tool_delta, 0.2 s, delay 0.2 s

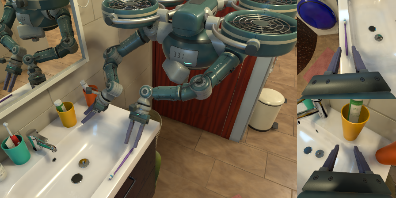R -315 723 759, -70 71 -2, -3 0 100, 49. L -82 728 599, -32 74 -59, -88 0 47, 34. Camera 778, -1 63 78, 100 1 0

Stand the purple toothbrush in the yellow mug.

R500500500 L486500529500500500493
